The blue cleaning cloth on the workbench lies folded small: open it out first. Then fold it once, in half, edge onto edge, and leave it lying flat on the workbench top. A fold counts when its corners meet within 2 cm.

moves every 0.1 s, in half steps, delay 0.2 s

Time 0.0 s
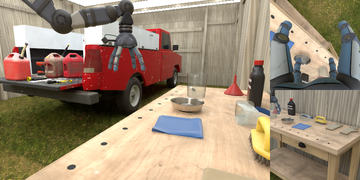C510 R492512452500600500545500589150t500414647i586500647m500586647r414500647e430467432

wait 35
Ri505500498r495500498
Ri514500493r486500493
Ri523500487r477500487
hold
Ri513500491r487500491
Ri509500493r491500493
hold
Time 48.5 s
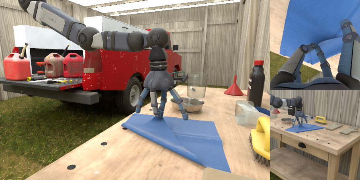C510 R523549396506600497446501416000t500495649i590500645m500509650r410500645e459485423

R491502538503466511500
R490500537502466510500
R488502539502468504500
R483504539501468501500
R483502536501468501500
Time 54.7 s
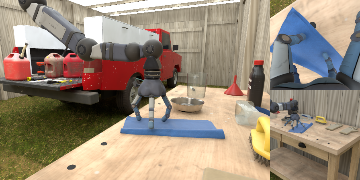C510 R517557405500600500600500493075t500455646i614500629m501546646r385500629e455494430

R472504457499466501500
R472504457499466501500t500499501
R472504457500466503500
R472504457501466501500
R471504458500466500500
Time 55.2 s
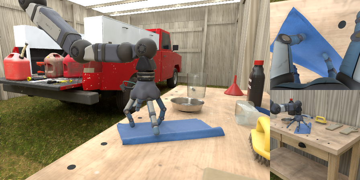C510 R510557393501600500597499525075t500455646i614500629m500546646r385500629e451496425

R468504461499466501500t500498500
R468504464499464501500m500499501
R468504467500464500500
R467504468500466500500
R467504468501466501500
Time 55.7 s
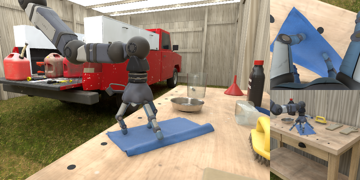C510 R503557383500600500584500555076t500454647i614500629m499546647r385500629e447497419

R467504468500466503500
R467504468499466501500m501498500
R467504468499466501500
R467504468499466501500
R468504470499466501500
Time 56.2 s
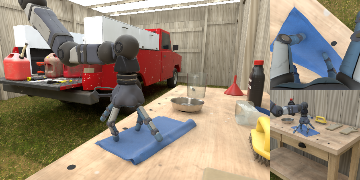C510 R495557374501600500562499578076t500454647i614500629m499546647r385500629e443499416

R470504474500470503500t500501500m502498500
R477498481501476501500
R484490488500484500500
R494474497499492501500m501500500
R503462506499496501500t500502500m499498500
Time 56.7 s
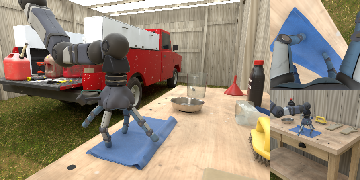C510 R488557368500600501540499592074t500455647i614500629m501545647r385500629e439499412

R512462517500494500500t500505500m499495500
R516468526500488500500t500509500m499491500
R525478535500480500500t500510500m500489500
R532490542500474500500t500511500m500488500
R537496548500470500500t500511500m500488500
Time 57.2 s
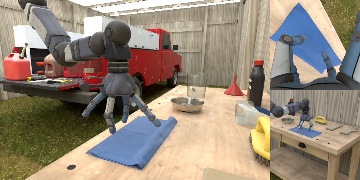C510 R491548371500600500531500595061t500461647i614500629m500538647r385500629e440499413

R540498551500468500500t500511500m500494500
R540500551500466500500t500505500m500494500
R540500551500466500500m500497499
R540498551500466500500t500506497i499500501m500489496r501500501
R540498551500466500500t500502500i501500500m500498500r500500499
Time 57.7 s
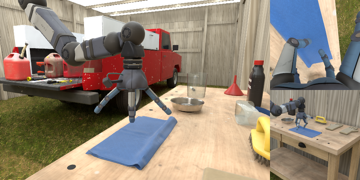C510 R501547385500600500502500600035t500475647i614500629m500526647r385500629e445499419

R540500551503466500500t500504498i499500501m500495498r501500500
R540500551503466500500t500508497i496500504m500489495r503500503
R540498551500466500500t500499501i500500501m500502501r496500496
R535498550499468499500i501500499r496500496
R531498540500474500500
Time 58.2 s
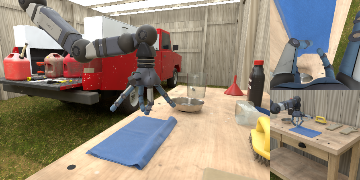C510 R512547399499600500470500595017t500483644i613500631m500516643r389500633e451496426

R521500528500482500500i502500498
R512500514501490499500
hold
R500500500500500500500
hold
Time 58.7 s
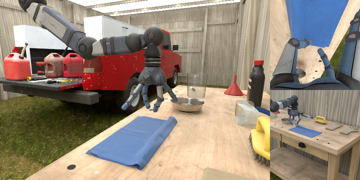C510 R518547407500600500453500588029t500477647i613500631m500523646r385500629e456493430

hold
R497506506500496500500
R492512514500492500500
R485520524500488500500
R482526527500484500500
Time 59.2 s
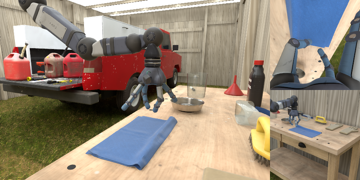C510 R517547408500600500451500587029t500477647i613500631m500523646r385500629e455493431

R482526527500484500500
R485526524500486500500
R491524519500490500500
R495522511500494500500
R499516504
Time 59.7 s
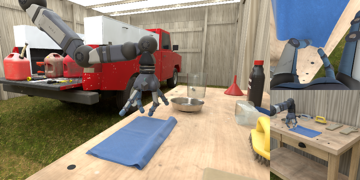C510 R513554415500600500440500580029t500477647i613500631m500523646r385500629e451501435

R499512501
hold
Rt500502500i502500498m500499500
R501502499t500505500m500495500
R501500496
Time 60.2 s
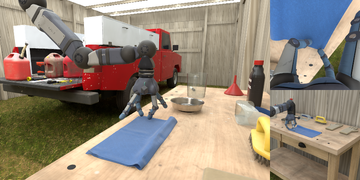C510 R513557416500600500439500579029t500478647i613500631m500523646r385500629e449502436

R503500494t500505500i502500498m500495500
R503502494t500505500m500495500
R504500496t500505500m500495500
R504500496t500504500m500495500
R504502496t500505500m500495500
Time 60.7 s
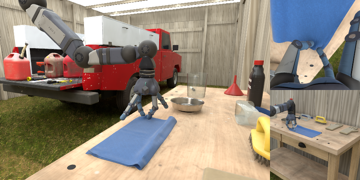C510 R513557415500600500439500579015t500485646i612500631m500517647r385500629e450502435

R503502494t500505500m500495500
Rt500504500m500495500
R501498499t500505500m500494500
R503488497500500497500t500505500m500494500
R507476493t500505500m500493499
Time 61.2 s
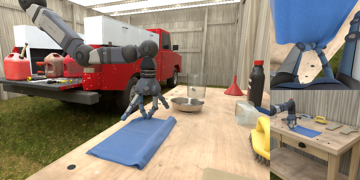C510 R514557414500600500439500579003t500492647i612500631m500510647r385500629e451500435

R508468488498500496500t500507499m500490500
R510468490498500496500t500505498m500490499
R504482496t500510495i501500499m500486493r502500502
R501494499t500514492i498500502m500480488r505500504
Rt500516492i494500504m500479487r506500505
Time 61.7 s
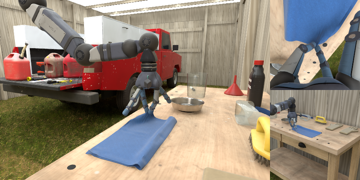C510 R516550411503600499439503579000t500492649i612500631m500508651r385500629e452499434

Ri493500505r506500505
R500500500i493500505r506500505
Ri495500504m500478488r506500504
Rt500506495i500500501m500486491r501500501
Rt500493498i507500495m500501495r495500496
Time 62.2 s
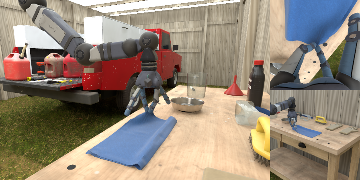C510 R516550411503600499439503579000t500494649i604500637m500510651r393500635e452499433

Rt500482500m500512496r491500493
Rt500483499m500515497r492500494
Rt500488499i504500496
Rt500496499i504500496m500507500
Rt500500499
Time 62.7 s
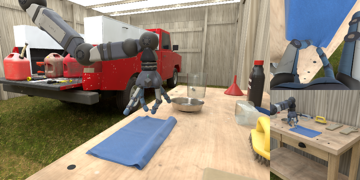C510 R516550411503600499439503579025t500478647i610500633m500519646r387500630e452499433

Rt500501500i507500494
hold
Ri504500496
Ri502500498
hold
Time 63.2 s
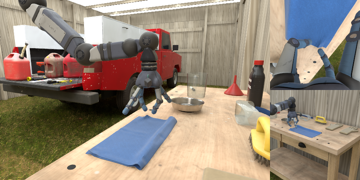C510 R516550411503600499439502579030t500477647i614500630m500523646r385500629e452499433

R501498499t500498500m500502500
R504494496500496500500t500494500m500505500
R511486491500490500500t500491500m500509500
R518478484500486503500t500489500m500511500
R524472481500482503500t500489500m500512500
R525468479500482503500t500489500m500512500
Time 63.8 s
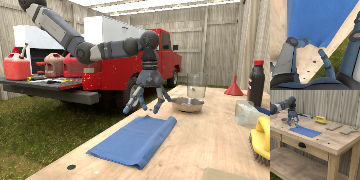C510 R517549410503600499436502577040t500472647i615500629m500527646r385500629e453497433

R524470481500482503500t500489500m500512500
R522476482501484501500t500489500m500512500
R514482488501488501500t500489500m500512500
R505490494t500489500m500512500
Rt500488500m500512500
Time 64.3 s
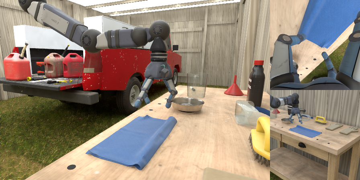C510 R523541405500600500424500565074t500455647i615500629m500545646r385500629e461485429

Rt500489500m500511500
hold
hold
R500502500m500502500
R500512500e500512500
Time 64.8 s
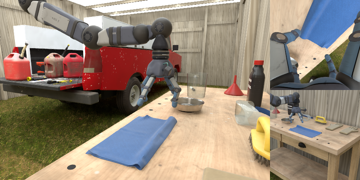C510 R524540405500600500423500564107t500438647i615500629m500561647r385500629e462483428

R500526500e500528500
R500538500e500540500
R500540500e500544500
R500534500e500538500
R500520500
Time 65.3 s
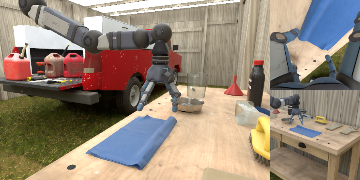C510 R524545405500600500423500564110t500437647i615500629m500563647r385500629e462488428

hold
hold
hold
hold
R500506500
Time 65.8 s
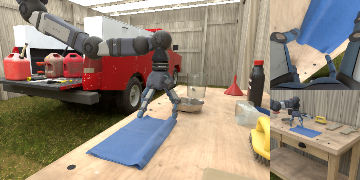C510 R524550405500600500423500564110t500437647i615500629m500563647r385500629e462493428

R501514501
R500520503
R499522501499500499500
R496522502
R496518502
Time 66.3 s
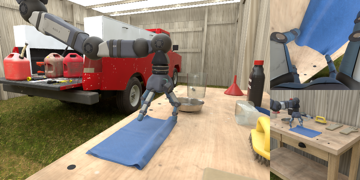C510 R524553405500600500423500564110t500437647i615500629m500563647r385500629e462493428

R499512501
R499510501
hold
Rt500499500m500502500
R496502502500498500500t500495500m500506500
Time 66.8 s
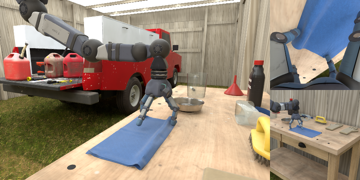C510 R523557405500600500423500564110t500437647i615500629m500563646r385500629e460495429

R494502503t500492500m500511500
R494502503500498500500t500492500m500512500
R496502502m500510500
R496500502500498500500m500506499
R494500503500496500500
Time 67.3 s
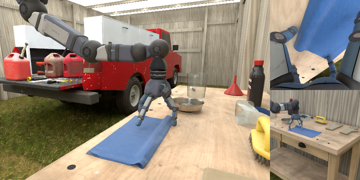C510 R522557406500600500422500562128t500429647i615500629m500573647r385500629e460496429

R494500503m500501500
Rm500497501
Rm500496501
R500500500m500496500
Rm500496500
hold
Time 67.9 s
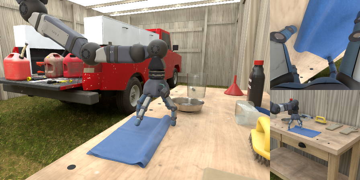C510 R521557406500600500421500561132t500428647i615500629m500575647r385500629e459498429

R500500500m500497500
R500492500
R500482500m500497500
R499480501t500504500m500495500
R499482501t500507500m500493500
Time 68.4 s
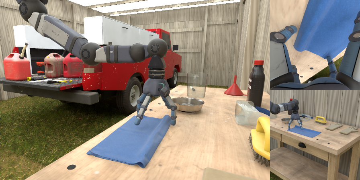C510 R521556406500600500421500561127t500428647i615500629m500571646r385500629e459498429

R497484503500502500500t500510500
R497484503t500509500m500494500
R497494503500502500500t500502500m500498500
R499506501t500504500i497500502m500485500r501500501
R499512501t500495500i499500500m500498500r500500499
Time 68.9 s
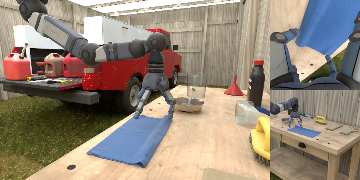C510 R521551407500600500422500562109t500438647i615500629m500563646r385500629e458499430

R496516502t500499500m500499500
R496516502t500502500i502500499
R496516502i501500500r496500497
R494514503501500501500r496500496
R494514503i499500501
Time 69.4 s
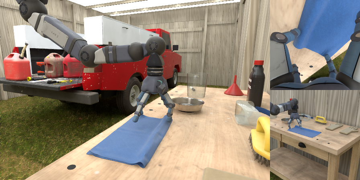C510 R520555407500600500422500562104t500438647i615500629m500559647r389500632e458500430

R496510502r499500499
R497508500
R499506501499500501500m500501500
hold
hold
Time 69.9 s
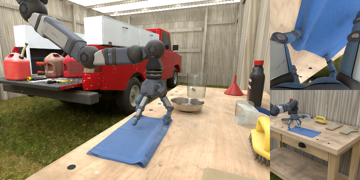C510 R519557408500600500422499562103t500440647i614500630m500559646r385500629e457502430

hold
R496504502t500498500m500503501
R493504502500498500500t500494500m500507501
R492506503t500490499m500512500
R492506503500498500500t500490499m500512500
R493506504500498500500t500492499m500511499
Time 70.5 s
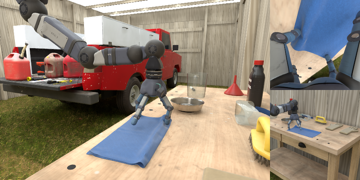C510 R519557408499600500421499562109t500437647i614500630m500561647r385500629e457502430

R494504503500498500500t500499500
R494504503500498500500t500503501
R494502503499498499500
R496502502m501500500
Rt500502500m501498501
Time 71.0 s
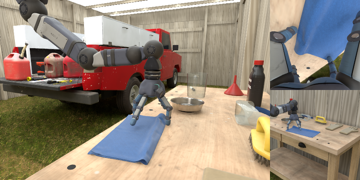C510 R517557408499600500420499560127t500430646i614500630m500573646r385500629e456503431

Rm501497501
Rm501496501
Rt500501500m501495501
Rm501495501
Rt500505501m500488502r501500501
R500490500t500516501i497500503m500473501r506500505
R500476500t500525499i494500505m500460498
R499472499t500534494i494500505m500450488r506500505
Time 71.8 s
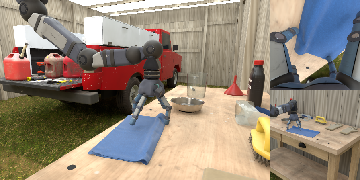C510 R517557409499600500420499560118t500434647i614500630m500568647r386500629e455504431

R497476497500500497500t500534490i494500505m500457483r506500505
R494478495498500496500t500482501i502500498m500510502r495500496
R496486496i506500495m500515508
Rt500473504m500514509
R500500500t500496500r497500497
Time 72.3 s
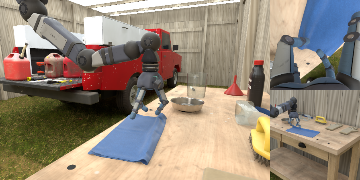C510 R516551408501600499420502560049t500459645i609500634m500524641r390500633e455505431

Rt500505500i503500497m500496501
Rt500503500m500496500
Rt500505500
Rt500507500
Rt500510500
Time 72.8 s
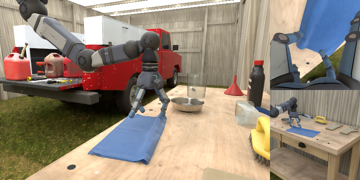C510 R516550408501600499420501560067t500447647i612500631m500530647r388500632e454505431

Rt500511500
Rt500511500
Rt500511500
Rt500511500
Rt500508498i502500498m500488496r498500498
